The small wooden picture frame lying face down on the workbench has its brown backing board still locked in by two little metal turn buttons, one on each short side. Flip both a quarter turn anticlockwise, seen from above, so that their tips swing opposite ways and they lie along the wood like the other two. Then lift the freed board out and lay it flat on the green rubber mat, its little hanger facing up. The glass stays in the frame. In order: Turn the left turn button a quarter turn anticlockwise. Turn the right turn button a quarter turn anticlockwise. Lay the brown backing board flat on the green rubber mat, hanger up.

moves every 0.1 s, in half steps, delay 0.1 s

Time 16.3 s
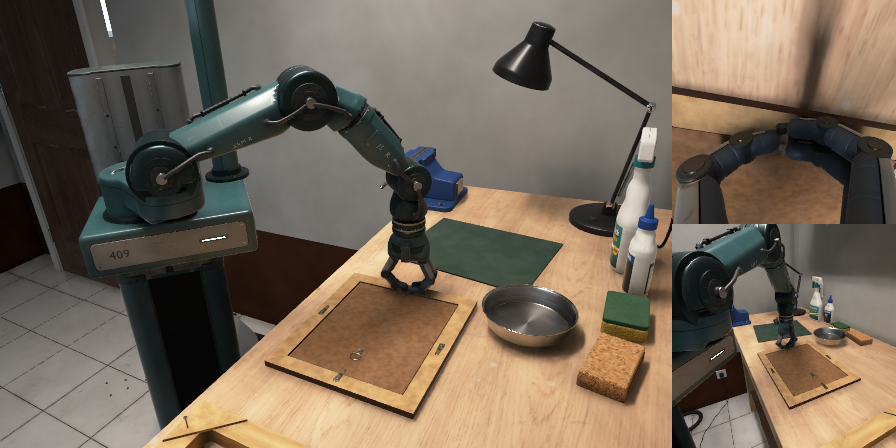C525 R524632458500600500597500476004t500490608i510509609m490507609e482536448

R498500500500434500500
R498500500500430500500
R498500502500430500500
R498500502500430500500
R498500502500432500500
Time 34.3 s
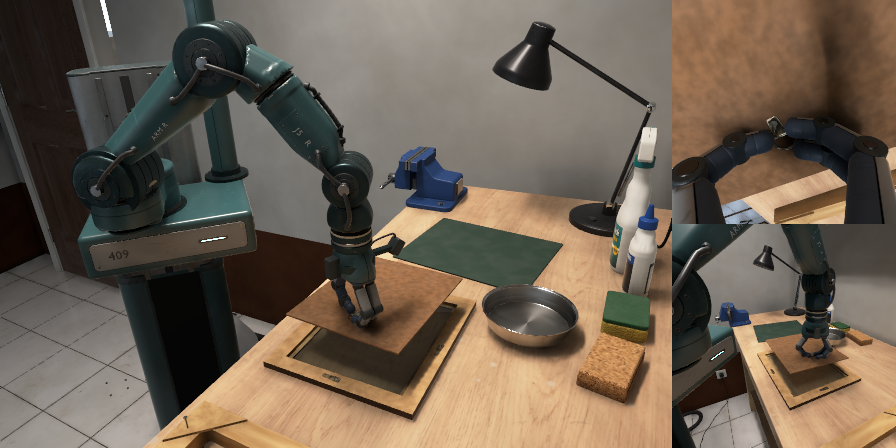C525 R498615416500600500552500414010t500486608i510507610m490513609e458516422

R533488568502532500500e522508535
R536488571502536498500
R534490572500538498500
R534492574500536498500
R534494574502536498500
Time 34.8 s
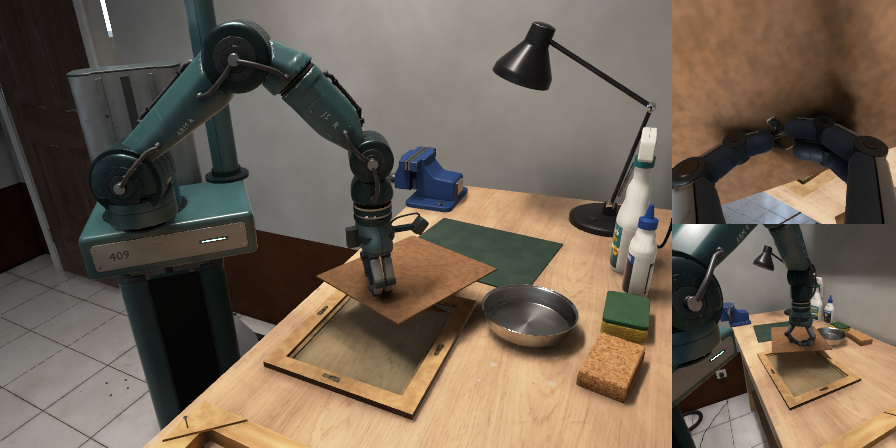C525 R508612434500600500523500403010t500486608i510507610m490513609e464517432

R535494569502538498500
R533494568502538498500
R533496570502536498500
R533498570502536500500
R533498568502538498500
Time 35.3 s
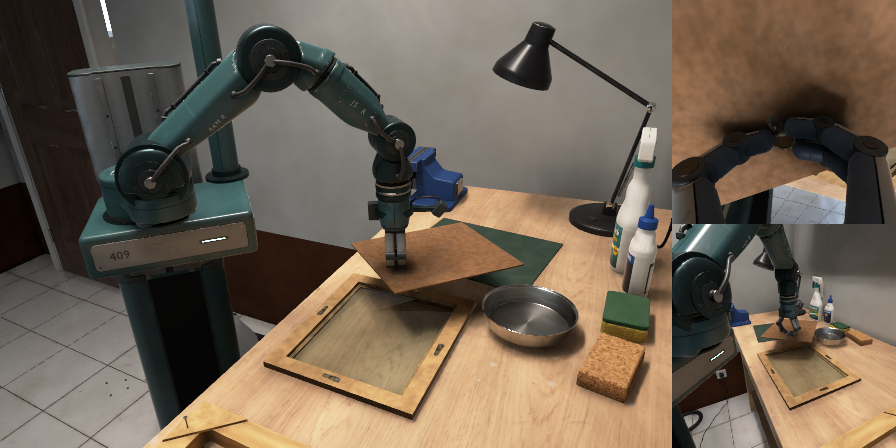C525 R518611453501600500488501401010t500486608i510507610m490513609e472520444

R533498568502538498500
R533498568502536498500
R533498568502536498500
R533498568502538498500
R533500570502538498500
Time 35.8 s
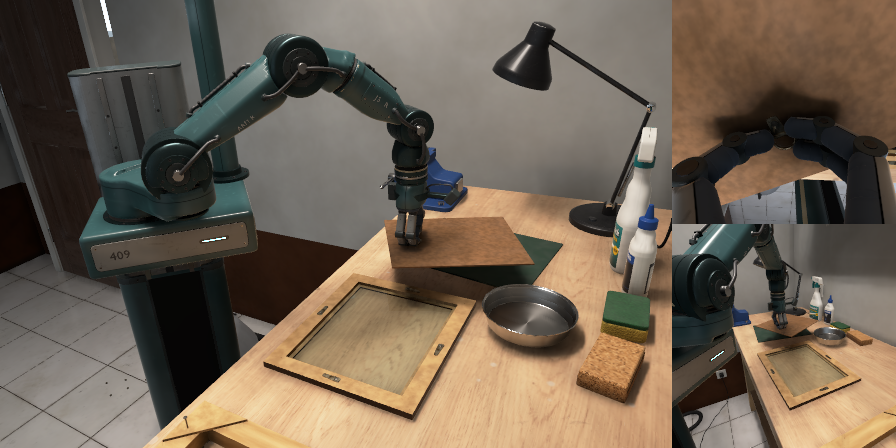C525 R528612472502600501454502411010t500486608i510507610m490513609e480525456

R534506572502536500500
R536510571502536500500
R538516571500536498500
R536524571500534498500
R533532570502530498500t500517487i500486489m500486493
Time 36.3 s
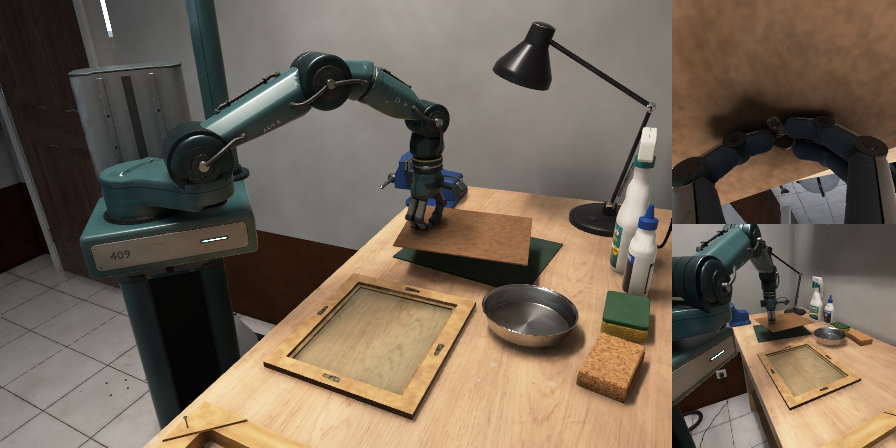C525 R539614492502600501426502433010t500486608i510507610m490512609e488534470

R530536564502526498500
R527536552502520498500e527550567
R521534543500516498500e517544568
R511532531499512496500e508542551
R502530514e501546530
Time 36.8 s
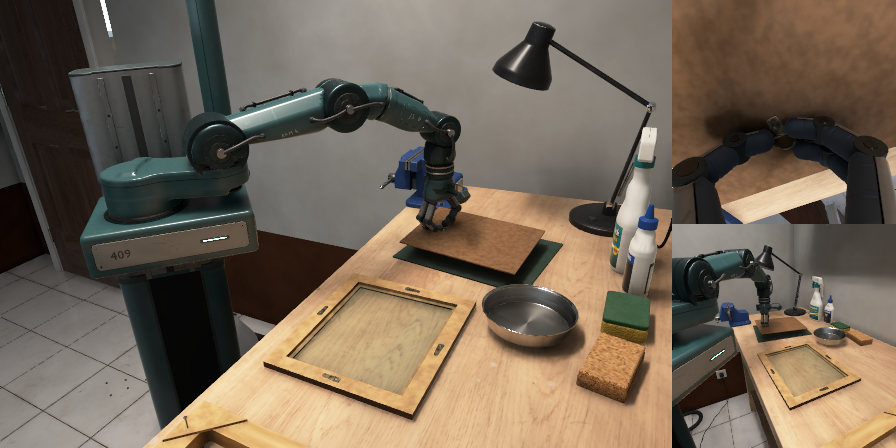C525 R547623507502600502413503451010t500486608i510507610m490512609e495548487

R498526500500502498500e502542514
R497522496e501536508
R495516495
R493514497
R495506497
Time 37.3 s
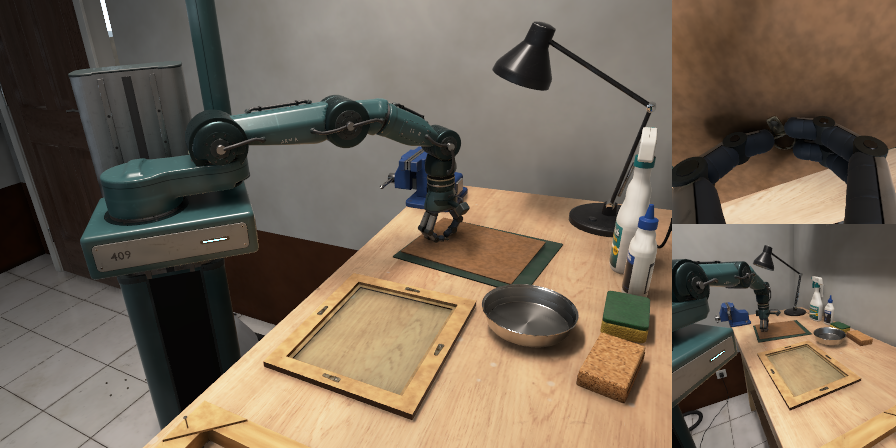C525 R549632511503600501411503454010t500486608i510507610m490512609e495556492

hold
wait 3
Rt500510493i500492494m500492496
R493496497t500501500i500499500m500499500
R493494497t500499500i500501500m500501500
R493492497t500497500i500503500m500503500
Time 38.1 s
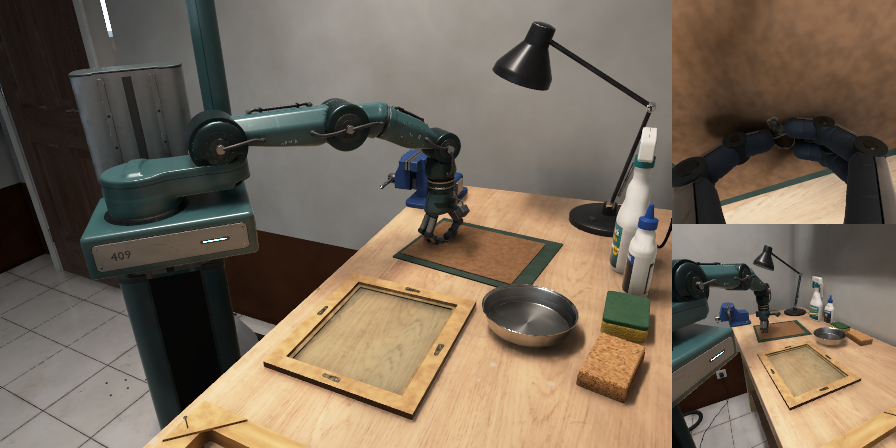C525 R549633511503600501411503454010t500485609i510507610m490512609e495557492

R493488495t500496500i500505500m500505500
R493480495t500493500i500511500m500508500
R493468495t500488500i500518500m500514500
R491458493500498502500t500483503i500524505m500521507
R485452492500494502500t500483506i500520506m500516506
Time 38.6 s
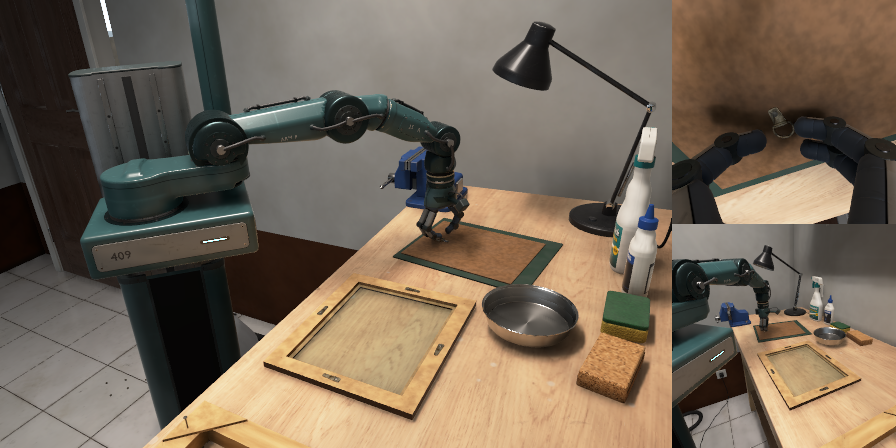C525 R549630511503600501411503454021t500480609i510514610m490518610e495552491

R476450492500492502500m500511505
R466442487498486502500t500494504
R457436485498480502500i500502501
R457440485498480502500t500500501
R463450486499484504500
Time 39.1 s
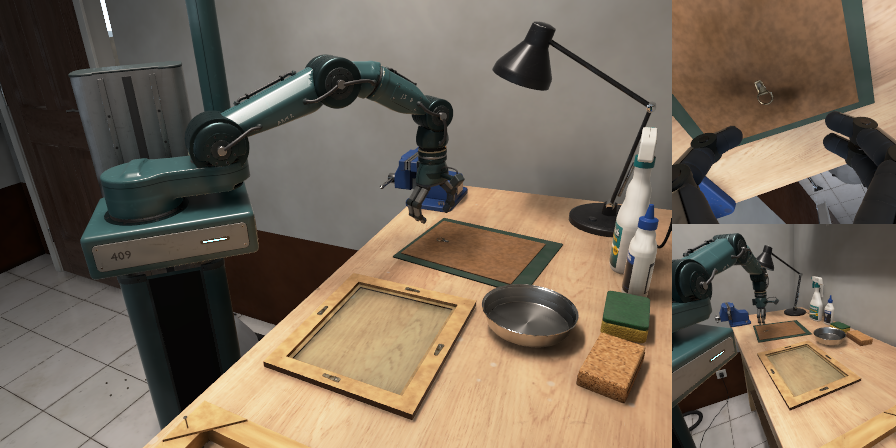C525 R543614509502600501417502445060t500462615i510536616m490536616e491534489

R474466490499490504500
R485480492500494502500
R491490495
hold
hold
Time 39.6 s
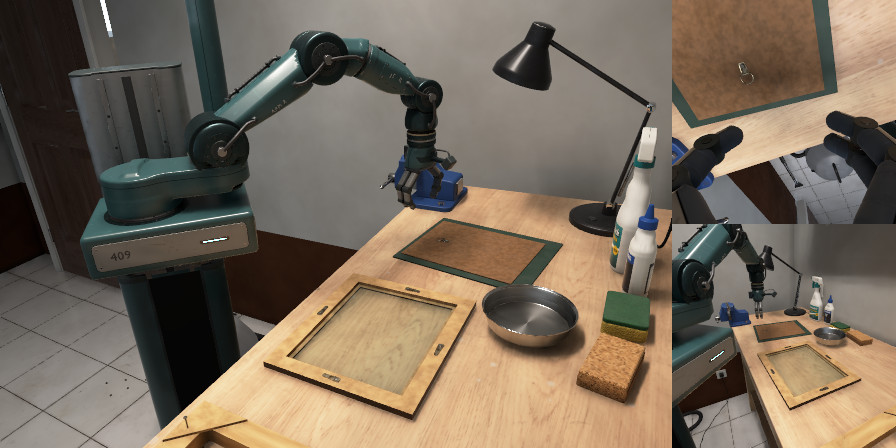C525 R537605507500600500422500437060t500462615i510537616m490536616e487525487

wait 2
R497500496
R497500494
R497498494
hold
R497498496
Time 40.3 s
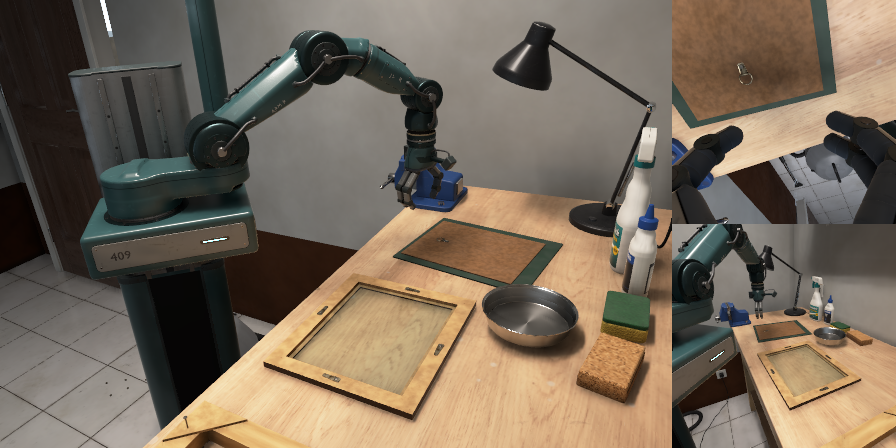C525 R537605506500600500422500437060t500462615i510537616m490536616e487525486

hold
hold
hold
hold
hold
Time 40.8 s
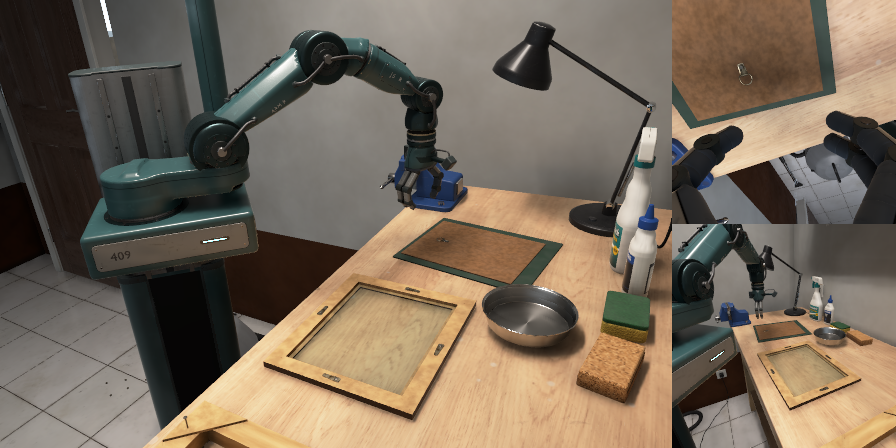C525 R537605506500600500422500437060t500462615i510537616m490536616e487525486

hold
hold
hold
hold
hold
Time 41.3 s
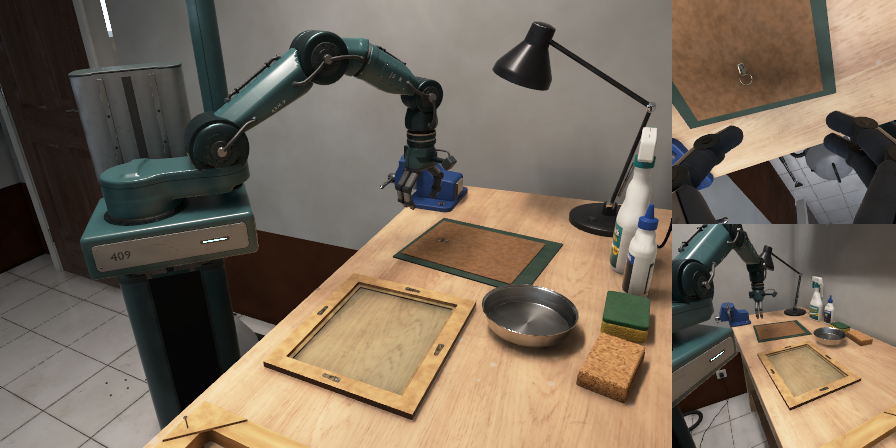C525 R537605506500600500422500437060t500462615i510537616m490536616e487525486

done
